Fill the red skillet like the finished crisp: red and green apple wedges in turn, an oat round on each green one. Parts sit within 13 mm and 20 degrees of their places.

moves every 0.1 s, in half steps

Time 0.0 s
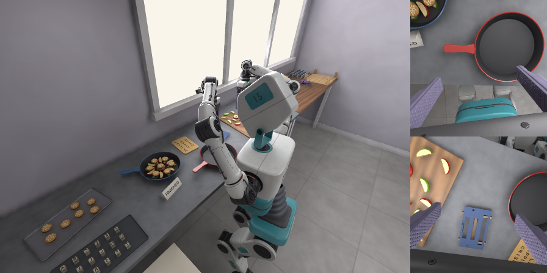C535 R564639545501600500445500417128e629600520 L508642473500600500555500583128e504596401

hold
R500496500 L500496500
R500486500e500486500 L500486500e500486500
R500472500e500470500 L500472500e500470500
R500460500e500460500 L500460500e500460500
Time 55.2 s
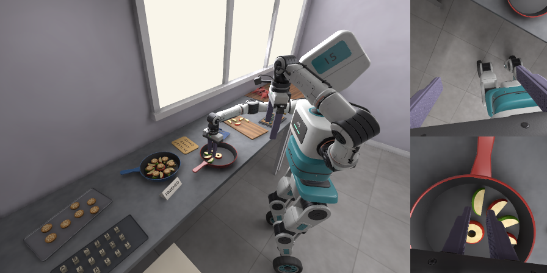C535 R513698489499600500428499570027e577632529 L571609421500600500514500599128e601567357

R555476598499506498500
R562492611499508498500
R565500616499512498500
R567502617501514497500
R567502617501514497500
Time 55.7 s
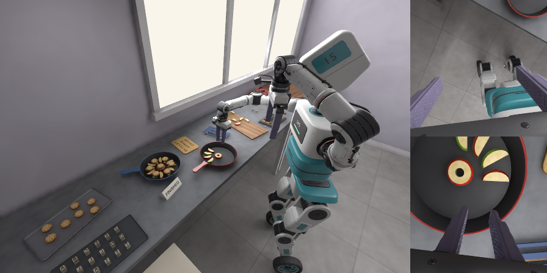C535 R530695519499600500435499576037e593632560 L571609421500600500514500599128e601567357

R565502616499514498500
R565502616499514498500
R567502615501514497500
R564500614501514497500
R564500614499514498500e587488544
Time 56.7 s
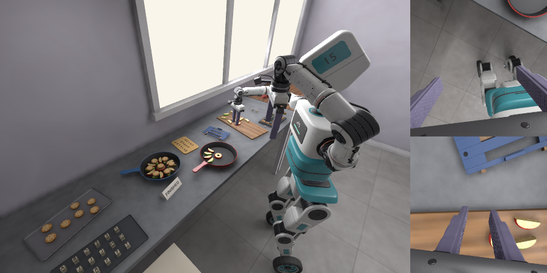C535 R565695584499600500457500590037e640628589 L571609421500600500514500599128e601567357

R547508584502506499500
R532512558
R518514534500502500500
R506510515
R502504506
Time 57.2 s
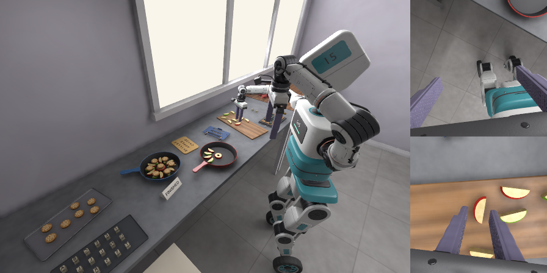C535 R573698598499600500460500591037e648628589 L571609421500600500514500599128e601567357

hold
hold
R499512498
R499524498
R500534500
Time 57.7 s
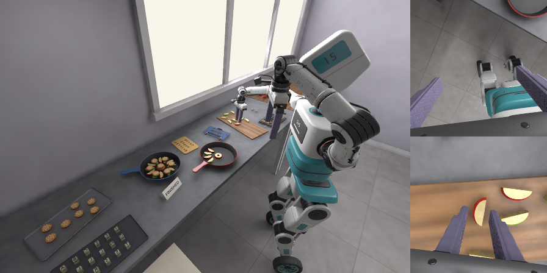C535 R573702598499600500460500591037e647628589 L571609421500600500514500599128e601567357

R500538500
R500534500
R500526500
R499518498
R499512498
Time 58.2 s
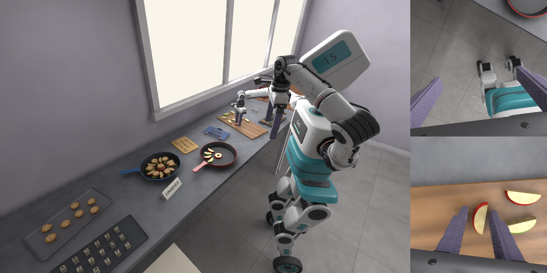C535 R573709598499600500460500591037e647630589 L571609421500600500514500599128e601567357

R500506500
hold
R500500500
R500500500500500500483
hold
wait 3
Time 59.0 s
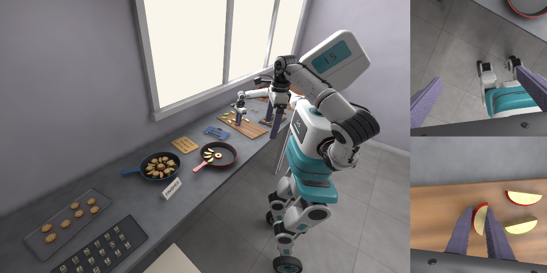C535 R573710598500600500460500591022e647630589 L571609421500600500514500599128e601567357

hold
hold
R500494500500500500497
R500486500
R500474500
R500464500
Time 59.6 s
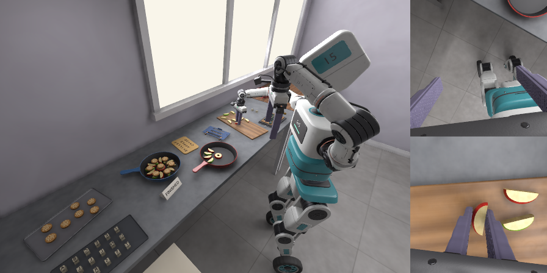C535 R573706598499600500460499591022e647629589 L571609421500600500514500599128e601567357

R500460500
R500466500
R500480500
hold
hold
hold
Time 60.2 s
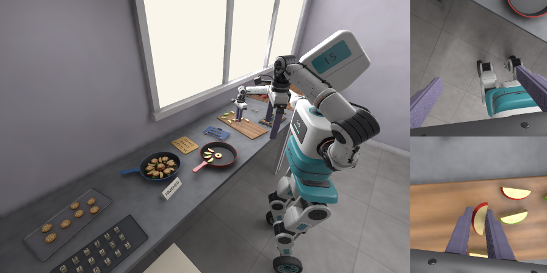C535 R573699598499600500460500591022e648628589 L571609421500600500514500599128e601567357

R497490493
R492482480500496500500
R480480456500492500500
R468484433499490498500
R457490412500486500500
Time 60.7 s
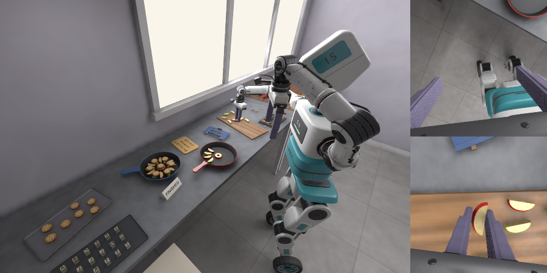C535 R569696589500600500455500589022e644629589 L571609421500600500514500599128e601567357

R451496397500482500500e448500493
R450498389500478500500
R448498387500476500500
R449500387500472500500
R450500389500470500500
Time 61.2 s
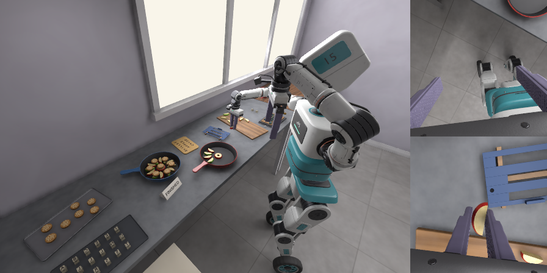C535 R555695558500600501436499577022e625630584 L571609421500600500514500599128e601567357

R450500389498470501500
R448500389498470501500
R448500389500470500500
R448500389500470500500e417496439
R448500389498468501500
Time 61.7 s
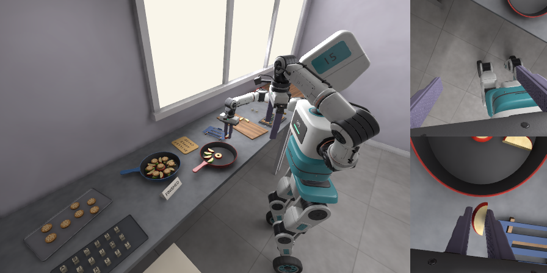C535 R541695526500600501417500555022e601631570 L571609421500600500514500599128e601567357

R448500389498470501500
R450500389500472500500
R448500389501476502500
R448504389499480503500
R450510393499482503500
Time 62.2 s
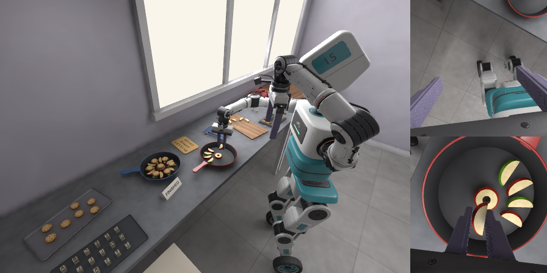C535 R527696495501600500405500533022e583631545 L571609421500600500514500599128e601567357

R456524408499486503500
R466538427499488503500
R479550454
R489554479499496503500
R495544493
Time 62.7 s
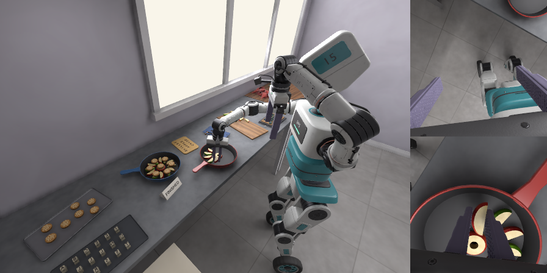C535 R520706478500600500403500523022e577636526 L571609421500600500514500599128e601567357

R497532499500500500500
R498520501
R500514500500500500505
R500508500
hold
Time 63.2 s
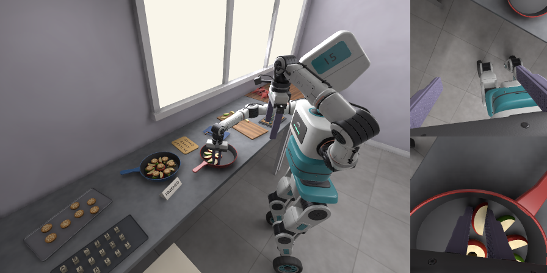C535 R519712478500600500403500523022e577639524 L571609421500600500514500599128e601567357

hold
hold
hold
R500486500
R501470502
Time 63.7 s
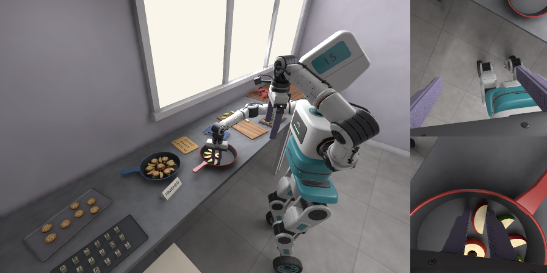C535 R519710478500600500403500523027e577638525 L571609421500600500514500599128e601567357

R503452507500504500500
R508440519500506500510
R516444543500512500500
R525456567500520500500
R535472592500526500500
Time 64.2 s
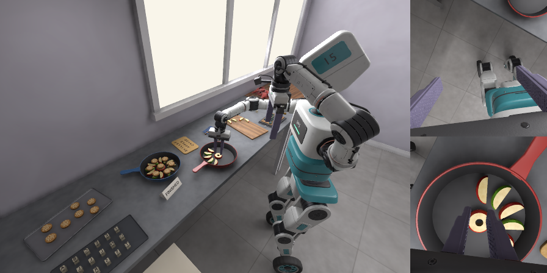C535 R524696489499600500406499535032e579632536 L571609421500600500514500599128e601567357

R542486608499532498500
R544496614499540498500
R544500614499548498500
R542500614499554498500
R542500614499560498500
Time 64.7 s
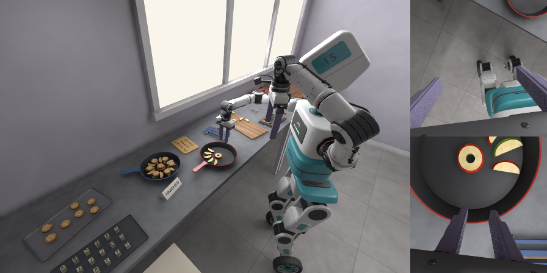C535 R535695522499600500431499572037e595632563 L571609421500600500514500599128e601567357

R545502616501562497500
R545502616501562497500
R542500614500562500500
R542500614500564500500
R544500614501564497500
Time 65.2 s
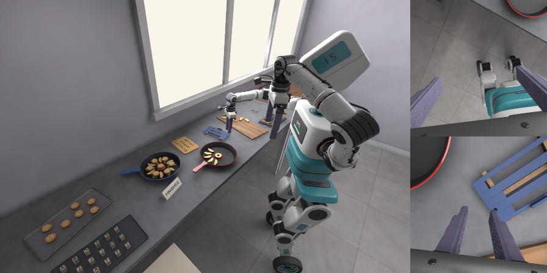C535 R547695554499600500486500599037e615632580 L571609421500600500514500599128e601567357

R542500614501562497500
R542500614500562500500
R544500614500560500500
R544500614502556499500
R542500614502550499500e544488512
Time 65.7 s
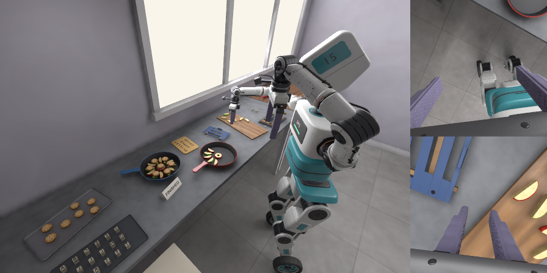C535 R559695586500600500542500591037e633630587 L571609421500600500514500599128e601567357

R542502614500544500500
R542502613500536500500
R536504598502528499500
R530508579502522499500
R520514554502514499500
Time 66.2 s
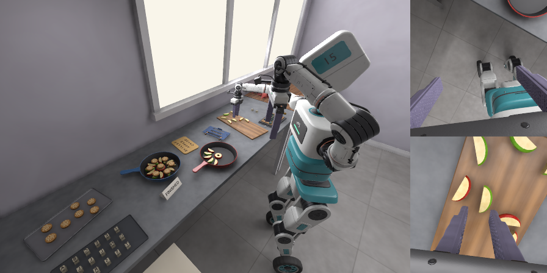C535 R569697613500600499567500574037e639629588 L571609421500600500514500599128e601567357

R511514532502508499500
R503508514
hold
hold
hold
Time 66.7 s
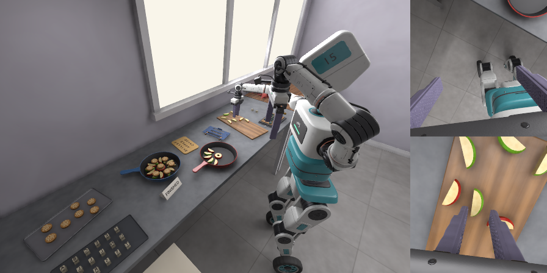C535 R570698616501600500568500573037e639630588 L571609421500600500514500599128e601567357

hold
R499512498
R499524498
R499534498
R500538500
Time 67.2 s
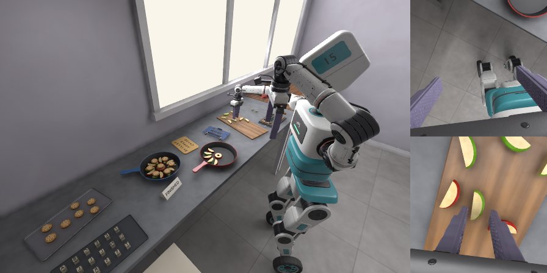C535 R570704615501600500568499573037e639631588 L571609421500600500514500599128e601567357

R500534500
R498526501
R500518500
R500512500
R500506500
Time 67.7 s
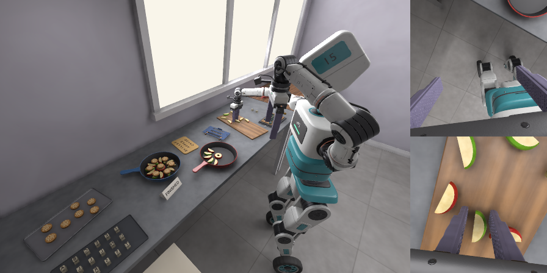C535 R570710615501600500568499573037e638632588 L571609421500600500514500599128e601567357

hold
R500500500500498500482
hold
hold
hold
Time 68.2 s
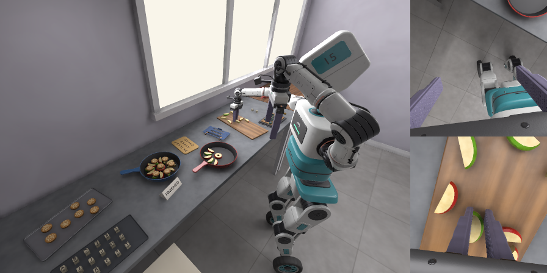C535 R570710615501600500568499574020e638632588 L571609421500600500514500599128e601567357

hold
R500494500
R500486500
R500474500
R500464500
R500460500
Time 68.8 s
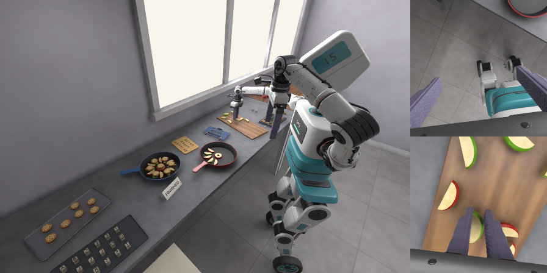C535 R570704615501600500568499574020e639631588 L571609421500600500514500599128e601567357

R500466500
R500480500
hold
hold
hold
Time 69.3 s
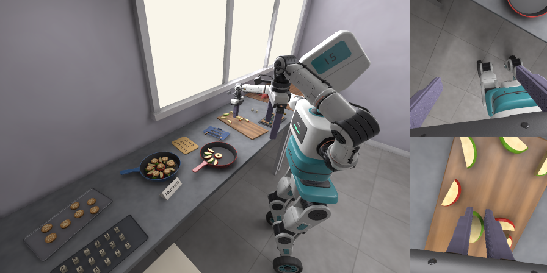C535 R570700615501600500568499573020e639630588 L571609421500600500514500599128e601567357

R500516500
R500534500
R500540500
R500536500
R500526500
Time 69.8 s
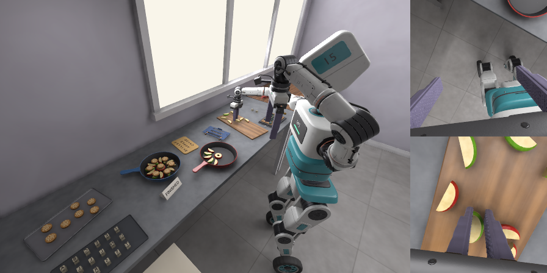C535 R570708615501600500568499574020e639632588 L571609421500600500514500599128e601567357

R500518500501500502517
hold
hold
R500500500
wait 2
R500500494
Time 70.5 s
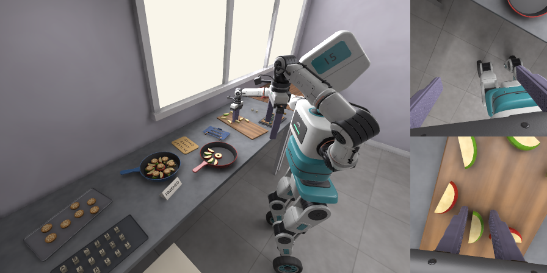C535 R570710615500600501568500574037e639632588 L571609421500600500514500599128e601567357

R504500488
R510500483500502500500
R516500481499504498500
R518500482
R517500484
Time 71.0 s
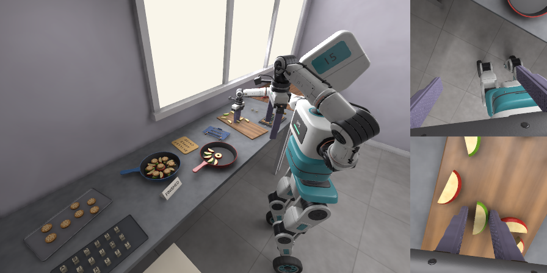C535 R573710611501600501569499572037e643632589 L571609421500600500514500599128e601567357

R512500487
R507500491
hold
hold
R501500502500500500483
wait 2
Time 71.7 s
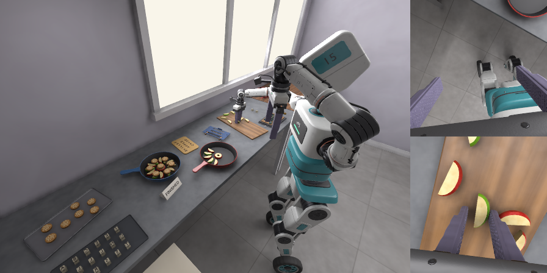C535 R575710609501600501569499572037e646631589 L571609421500600500514500599128e601567357

hold
hold
hold
hold
R500494500
R500486500
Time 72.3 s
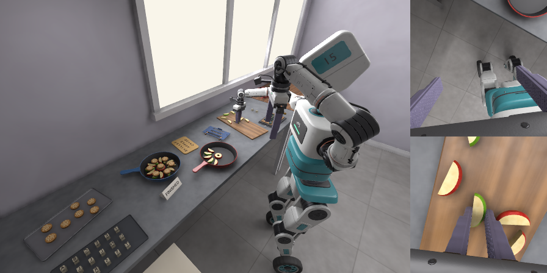C535 R575709609501600500569499572022e646631589 L571609421500600500514500599128e601567357

R500474500
R502464499
R500462500
R499466498
R499480498
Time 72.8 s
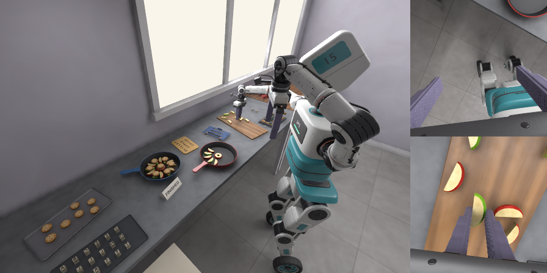C535 R575700609501600501569499572022e647629589 L571609421500600500514500599128e601567357

hold
hold
R500500500
R499498498
R496490491
R492482480500502500500
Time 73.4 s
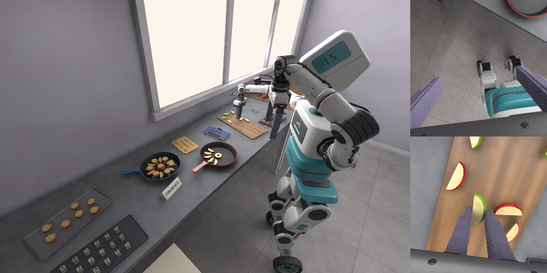C535 R574699608501600500569499572022e646629589 L571609421500600500514500599128e601567357

R483480453500504500500
R474484424500506500500
R466490401500508500500e480496499
R460496387498510501500e466496497
R458498381498512501500
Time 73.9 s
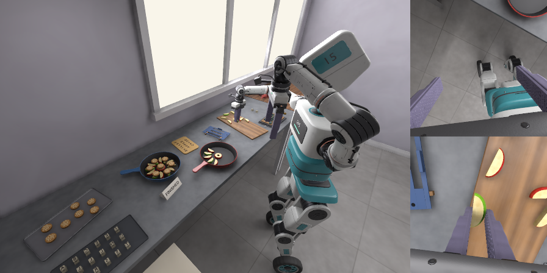C535 R567695586500600501574500568022e641629589 L571609421500600500514500599128e601567357

R458500381499514498500
R457500379499516498500
R457500379498518501500
R457500379498518501500
R458500381498518501500
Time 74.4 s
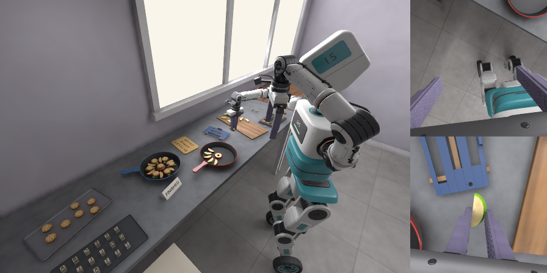C535 R555695552501600501583499556022e623632583 L571609421500600500514500599128e601567357

R458500381498518501500e419502460
R455500380500516500500
R455500380500516500500
R458500381498518501500
R458500381498516501500
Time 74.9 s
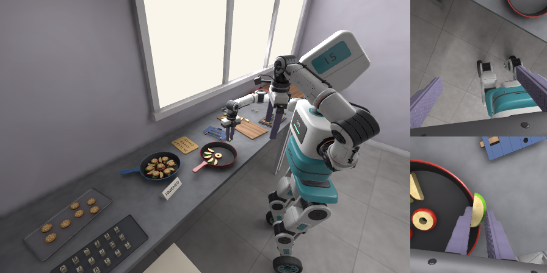C535 R544695518501600501591499541022e599633567 L571609421500600500514500599128e601567357

R458500381498514501500
R458502381500512500500
R459508383500510500500
R464522396499508503500
R470536415499506503500
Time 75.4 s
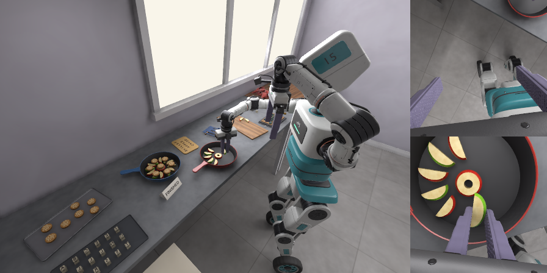C535 R533697486501600501595499531022e582635541 L571609421500600500514500599128e601567357

R480550446498504501500
R489554472499502503500
R494546491
R497534499
R500524500
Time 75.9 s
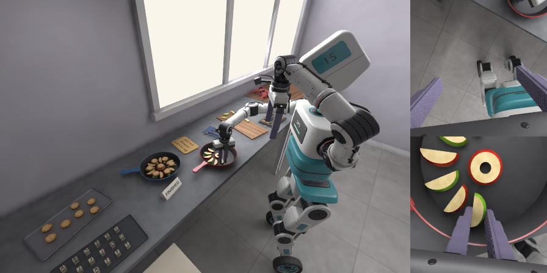C535 R530710478500600500596500529022e580640533 L571609421500600500514500599128e601567357

R500516500500500500505
hold
R500502500
hold
hold
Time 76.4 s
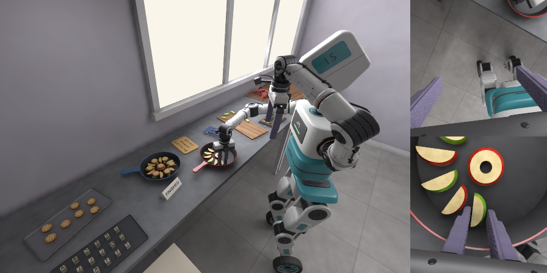C535 R530712478500600500596500529027e580641533 L571609421500600500514500599128e601567357

hold
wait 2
R500486500
R501468502
R504450509
R512440519500500500510
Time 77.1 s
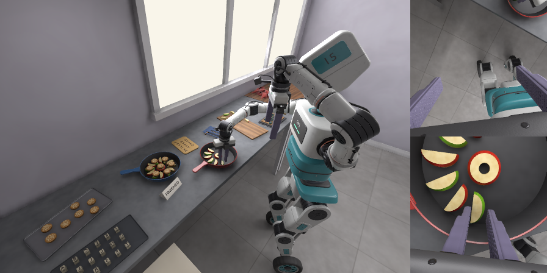C535 R530706479500600500596500529027e580638534 L571609421500600500514500599128e601567357

R524442542
R537456569
R547474593
R554488605499498498500
R560498610
